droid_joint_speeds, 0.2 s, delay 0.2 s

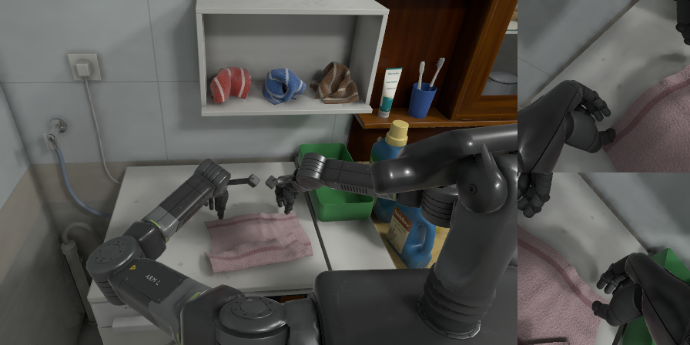R joints 87 -1 -97 58 60 -56 54, 614 100 49, 0 0 -100, 96 29 0, 19, tips 15 30 124, 21 64 125, 4 64 125, -12 65 122, -28 67 109. L joints 66 47 -64 86 50 -65 39, 602 286 45, -1 0 -100, -100 -1 1, 20, tips 15 -30 124, 21 -64 125, 4 -65 125, -12 -65 122, -27 -67 110. Torso joints 292. Base. Camera -252 249 786, 81 -7 -58, -6 -100 3

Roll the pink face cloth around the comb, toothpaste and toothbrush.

[-0.16, -0.04, 0.17, -0.13, -0.15, -0.04, -0.10, 0.80, 0.000, 0.000, 0.000, 0.000, 0.000, 0.000, 0.000, 0.000, 0.000, 0.000, 0.000, 0.000, 0.000, 0.000, 0.000, -0.04, -0.03, -0.03, -0.04, -0.07, 0.00, 0.05, 0.79, 0.000, 0.000, 0.000, 0.000, 0.000, 0.000, 0.000, 0.000, 0.000, 0.000, 0.000, 0.000, 0.000, 0.000, 0.000, 0.001, 0.000, 0.000, 0.00]
